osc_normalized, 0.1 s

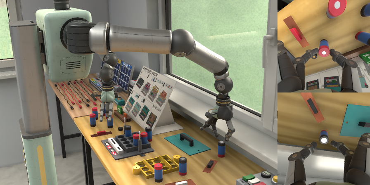R 640 -291 101, -1 1 -100, -25 97 1, 38, tips 0 -28 145, 23 100 132, 0 27 147, -23 103 129. L 301 268 71, 0 0 -100, 50 87 0, 28, tips 0 24 145, 23 -102 130, 0 -21 147, -23 -102 129. Base. Camera -214 -1481 754, 35 89 -29, 92 -38 -4

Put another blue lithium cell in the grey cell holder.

[0.000, 0.000, 0.000, 0.000, 0.000, 0.000, 0.40, 0.000, 0.000, 0.000, 0.000, 0.000, 0.000, 0.000, 0.000, 0.000, 0.000, 0.000, 0.000, 0.001, -0.001, 0.021, 0.000, 0.000, 0.000, 0.82, 0.000, -0.006, -0.002, 0.000, 0.010, 0.009, 0.000, 0.014, -0.009, 0.000, 0.008, 0.002, 0.000, 0.000, 0.000]
